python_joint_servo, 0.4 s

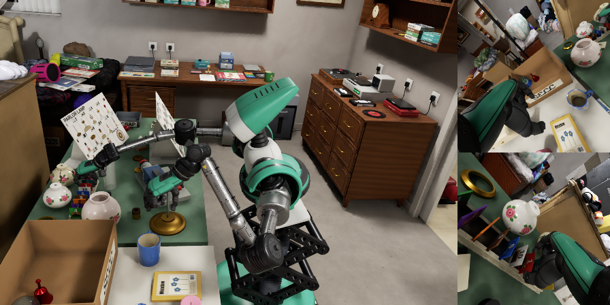R joints 107 15 -103 40 62 -51 39, 814 -195 795, 11 -25 -96, 99 -2 12, 29, tips 15 16 124, 15 76 125, 6 44 69, -10 40 61, -21 39 55. L joints 80 70 -19 118 78 -106 35, 479 325 1045, 0 -1 -100, -100 -1 0, 37, tips 15 -11 124, 15 -83 126, 6 -43 74, -10 -40 66, -21 -39 60. Torso joints 126. Base. Camera 461 1210 1701, -17 -87 -46, -99 15 8
right.servo_j([1.860, 0.259, -1.805, 0.706, 1.074, -0.889, 0.679])
right.gripper.move(0.029)
right.move_thumb(0.015, 0.016, 0.124)
right.move_index(0.015, 0.076, 0.125)
right.move_middle(0.006, 0.044, 0.069)
right.move_ring(-0.010, 0.040, 0.061)
right.move_little(-0.021, 0.039, 0.055)
left.servo_j([1.395, 1.226, -0.323, 2.059, 1.359, -1.847, 0.603])
left.gripper.move(0.037)
left.move_thumb(0.015, -0.011, 0.124)
left.move_index(0.015, -0.083, 0.126)
left.move_middle(0.006, -0.043, 0.074)
left.move_ring(-0.010, -0.040, 0.066)
left.move_little(-0.021, -0.039, 0.060)
torso.move(0.126)
base.move(0.000, 0.000, 0.000)

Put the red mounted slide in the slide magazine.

right.servo_j([1.883, 0.269, -1.791, 0.725, 1.079, -0.915, 0.667])
right.gripper.move(0.014)
right.move_thumb(0.016, 0.029, 0.122)
right.move_index(0.016, 0.065, 0.123)
right.move_middle(0.006, 0.044, 0.065)
right.move_ring(-0.010, 0.041, 0.057)
right.move_little(-0.021, 0.040, 0.052)
left.servo_j([1.395, 1.227, -0.322, 2.060, 1.360, -1.846, 0.603])
left.move_thumb(0.014, -0.011, 0.124)
